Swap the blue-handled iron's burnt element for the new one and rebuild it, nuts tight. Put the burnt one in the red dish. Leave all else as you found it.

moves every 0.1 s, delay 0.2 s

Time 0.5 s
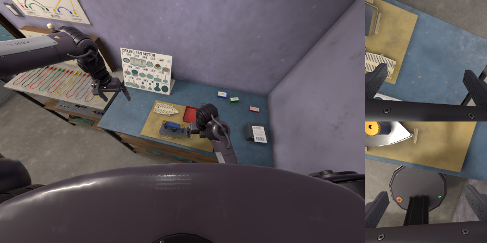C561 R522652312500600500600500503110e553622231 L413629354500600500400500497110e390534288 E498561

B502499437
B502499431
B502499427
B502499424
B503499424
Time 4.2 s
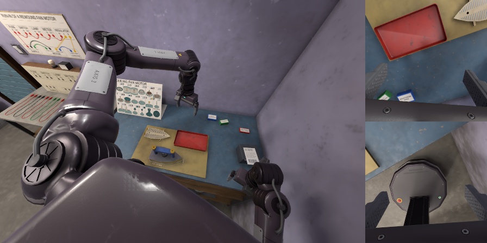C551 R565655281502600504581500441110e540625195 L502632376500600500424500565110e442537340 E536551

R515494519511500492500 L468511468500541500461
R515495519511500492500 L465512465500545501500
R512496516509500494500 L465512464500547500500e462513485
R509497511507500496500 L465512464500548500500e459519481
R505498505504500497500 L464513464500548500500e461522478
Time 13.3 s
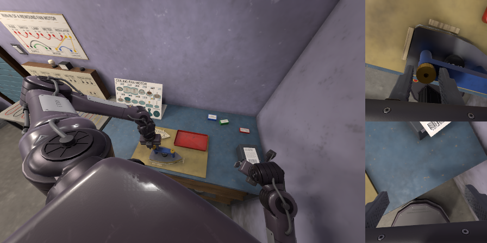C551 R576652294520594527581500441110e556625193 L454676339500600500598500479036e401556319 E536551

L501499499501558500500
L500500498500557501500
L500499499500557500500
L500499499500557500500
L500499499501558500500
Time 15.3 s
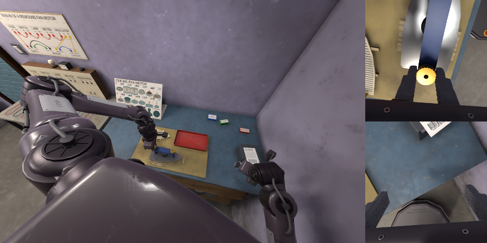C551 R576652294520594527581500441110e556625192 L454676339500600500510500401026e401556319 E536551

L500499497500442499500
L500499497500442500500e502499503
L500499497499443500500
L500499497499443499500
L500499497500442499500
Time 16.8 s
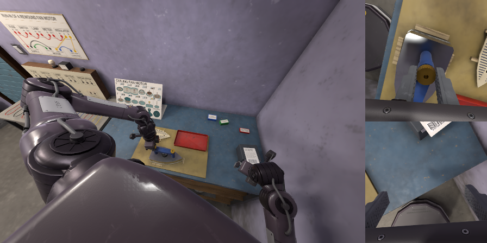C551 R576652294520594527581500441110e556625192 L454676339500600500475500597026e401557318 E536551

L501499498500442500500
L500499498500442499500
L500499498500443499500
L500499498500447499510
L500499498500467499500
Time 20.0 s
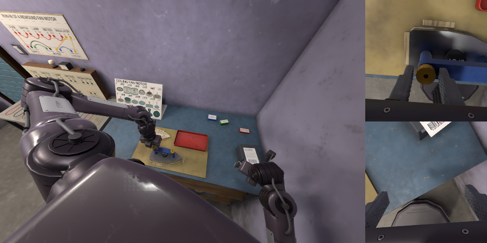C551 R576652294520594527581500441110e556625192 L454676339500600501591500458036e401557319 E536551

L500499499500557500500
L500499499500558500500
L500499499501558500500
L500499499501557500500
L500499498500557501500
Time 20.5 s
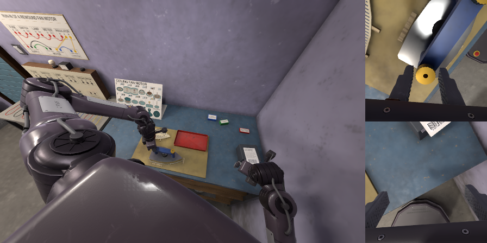C551 R576652294520594527581500441110e556625192 L454676339501600500504500400036e401557318 E536551

L500499498500554501464
L501499499500533500500
L501499499500511500500
hold
hold
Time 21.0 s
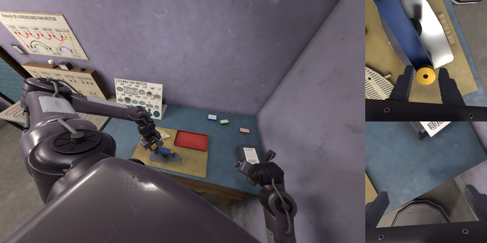C551 R576652294520594527581500441110e556625192 L454676339500600500428500430034e401557319 E536551

hold
L500499498500496500500
L500499498500476500500
L500499498500454500500e501498503
L500499498500445500500
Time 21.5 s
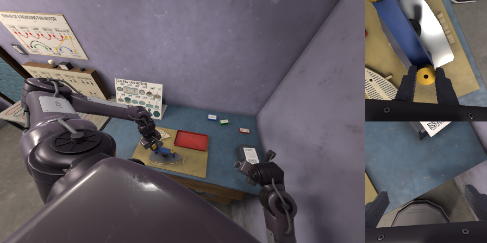C551 R576652294520594527581500441110e556625192 L454676339500600500433500425026e401557319 E536551

L500499498500443499500
L500499498500442499500
L500499498500442500500
L500499498500443500500
L500499498500443500500
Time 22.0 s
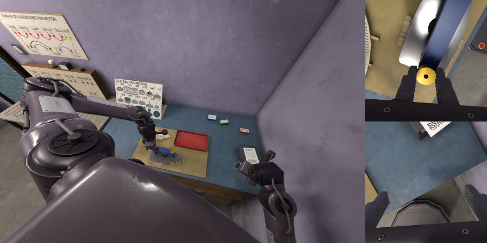C551 R576652294520594527581500441110e556625192 L454676339501600500532500405026e401557319 E536551

L500499498500442500500
L500499498500442500500
L500499498500443499500
L500499498500443499500
L500499498499442499500
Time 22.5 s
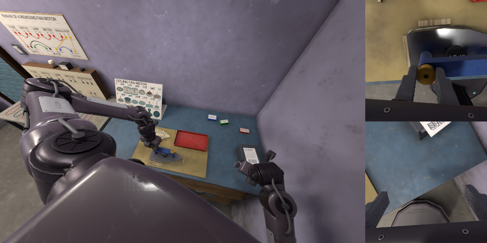C551 R576652294520594527581500441110e556625192 L454676339500600501599500485026e401557318 E536551

L500499498499442499500
L501499498500442499500
L501499498500442500500
Re500501502 L501499498500443500500e502499503
L501499498500443499500
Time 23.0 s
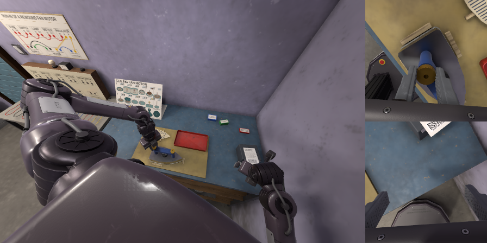C551 R576652294520594527581500441110e556625192 L454676339500600500558500581026e401558318 E536551

L501499498500443499500
L501499498500442499500
L501499498500442500500
L501499498500443500500
L501499498500443499500
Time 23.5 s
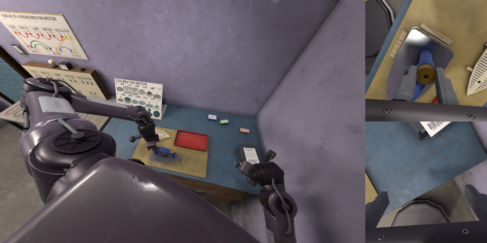C551 R576652294520594527581500441110e556625192 L454676339500600500454500589026e401557318 E536551

L501499498500443499500
L501499499500442499500
L500499499500446499510
L500499499500467499500
L500499499500488499500
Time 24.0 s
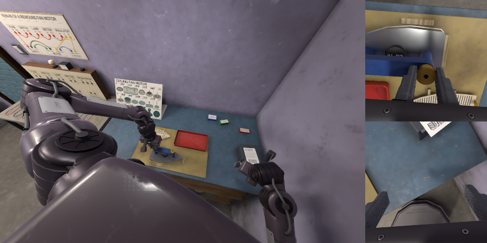C551 R576652294520594527581500441110e556625192 L454676339500600500400500501026e401558318 E536551

hold
hold
hold
hold
hold
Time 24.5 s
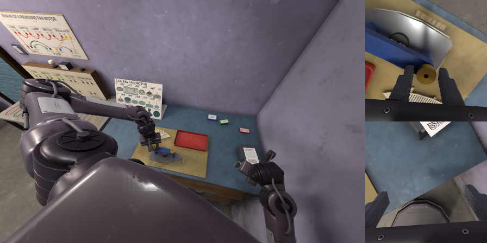C551 R576652294520594527581500441110e556625192 L454676339501600500402501482036e401557318 E536551

L500499498500525501500
L500499498500549501500
L501500499500557500500
L501499499500557500500
L501499499501557500500
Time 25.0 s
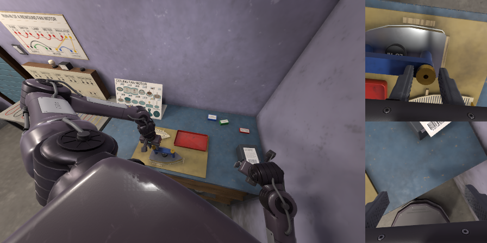C551 R576652294520594527581500441110e556625192 L454676339500600500408500539036e401558318 E536551

L500499499501558500500
L500499499500558500500
L500499498500557501500
L500499498501557501500
L500499499500557500500
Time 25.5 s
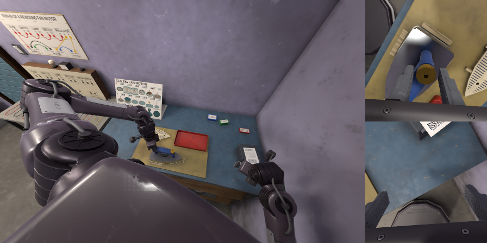C551 R576652294520594527581500441110e556625192 L454676339500600500492500600036e401558318 E536551

L500499499500558500500
L501499499501558500500
L501499498501557500500
L500499499500557500500
L500499499500558500500
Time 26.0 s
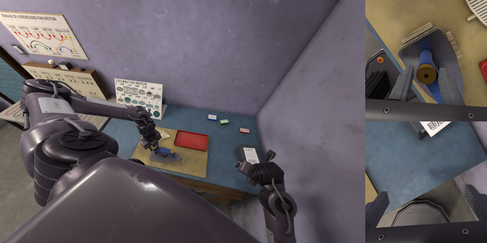C551 R576652294520594527581500441110e556625192 L454676339500600500585499552036e401558318 E536551

L500499499501558500500
L500499498501557500500
L500499498500557501500
L500500499500557501500e502498504
L500500499500558500500
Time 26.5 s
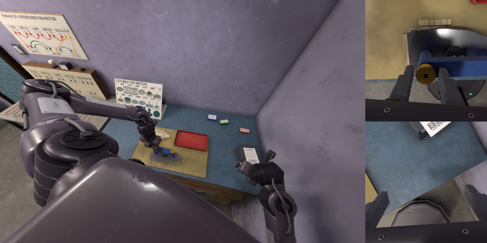C551 R576652294520594527581500441110e556625192 L454676339500600500586500448036e401558318 E536551

L501499499500558500500
L500499498500557500500
L500499499501557500500
L500499498501557500500
L500499498500558500500
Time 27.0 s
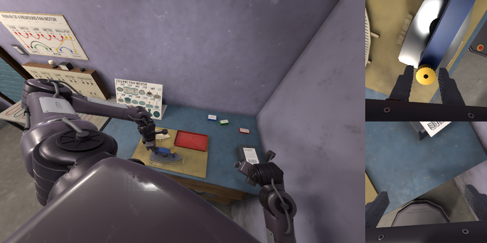C551 R576653294520594527581500441110e556625192 L454677339500600500493500400036e401558318 E536551

L500499499500554500464
L500499499500533500500
L500499498500511500500
hold
L500499498
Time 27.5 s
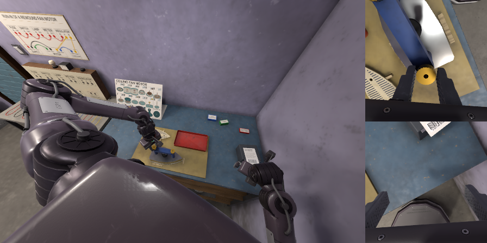C551 R576653294520594527581500441110e556625192 L454677339501600500428501431026e401558318 E536551

hold
L500499498500496500500
L500499498500476500500
L500499498500454500500
L500499498500444500500
L500499498500443500500
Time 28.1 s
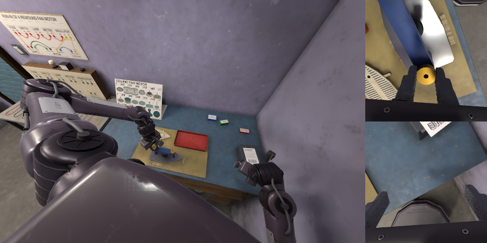C551 R576653294520594527581500441110e556625192 L454677339501600500448501415025e401558318 E536551

L500499498500443500500
L500499498499442500500
L500499498499442499500
L500499498500443499500
L500499498500443500500
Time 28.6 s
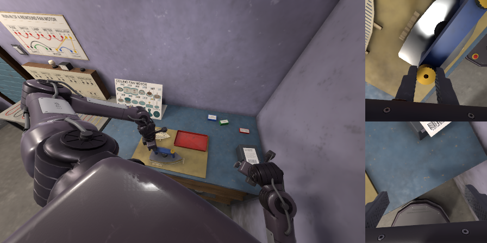C551 R576653294520594527581500441110e556625192 L454677339500600500552500414025e400558318 E536551

L500499498500442500500
L500499498500442500500
L500499498499443500500
L500499498499443499500e501500503
L500499498500442499500
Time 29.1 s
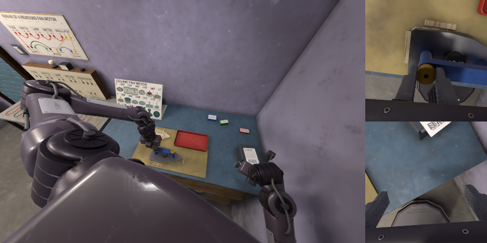C551 R576653294520594527581500441110e556625192 L454677339500600501600500507025e400558318 E536551

L500499498500442500500
R500499499501500500500 L500499498500443500500
L500499498500443500500
L500499498500442499500
L500499498500442499500
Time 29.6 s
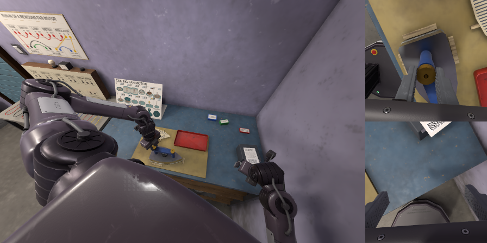C551 R576652294520594528581500441110e556625192 L454676339500600500540500592025e401558318 E536551

L500499498500443500500
L500499498500443500500
L500499498500442500500
L500499498500442500500
L500499498500443499500
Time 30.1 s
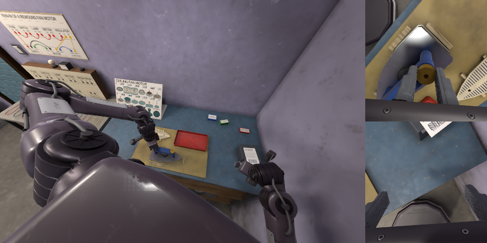C551 R576652294520594528581500441110e556625192 L454676339500600500437500577025e400558318 E536551

L500499498500443499500
L500499498500446500511e502498504
L500499498500466500500
hold
hold
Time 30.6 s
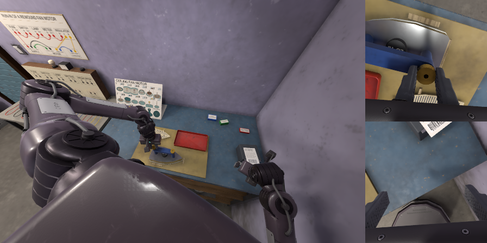C551 R576652294520594528581500441110e556625192 L454676339500600501401500486026e401558318 E536551

L501499500500500499500
L501499500
L500499499500500500500
hold
hold
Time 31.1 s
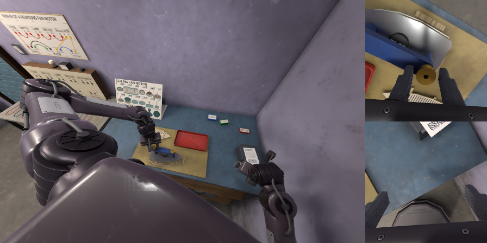C551 R576652294520594528581500441110e556625192 L454676339500600500402500482036e401557318 E536551

L501499499500524500500
L500499499500549500500
L500499498500557500500
L500499498501557501500
L500499499501557500500
L501499499500558500500
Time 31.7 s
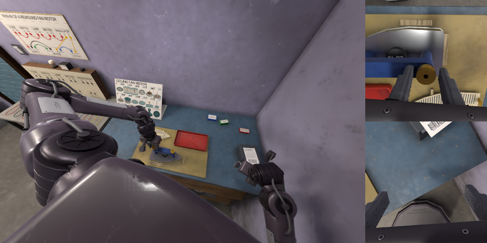C551 R576652294520594528581500441110e556625192 L454676339500600500413500549036e401558318 E536551

L500499499500558500500
L500499499501557500500
L500499499501557500500
L500499498501558501500
L500500498500558501500
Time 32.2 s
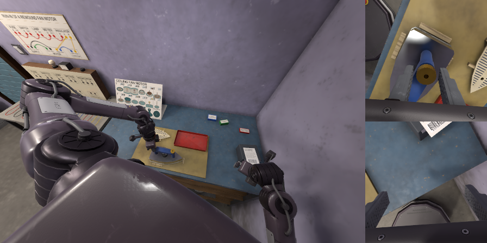C551 R576652294520594528581500441110e556625192 L454676339501600500503500600036e400558318 E536551

L501499499500557500500
L501499499500557500500
L500499499501558500500
L500499499501557500500
L500499498500557500500
